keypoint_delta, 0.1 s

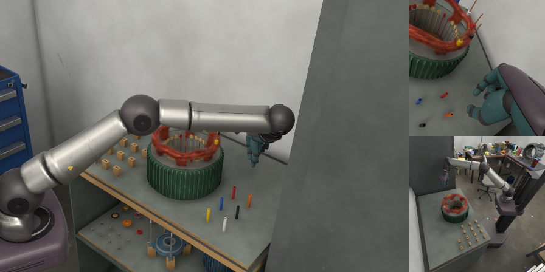R 198 758 1080, 0 100 1, -17 -1 99, 9, tips 15 30 124, 15 63 125, 6 43 75, -10 40 66, -22 39 59. Base. Camera 951, 4 54 84, 100 -7 0

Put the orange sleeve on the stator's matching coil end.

R514574492492499493504500503t500500500i500500500m500500500r500500500l501500500 B500500500
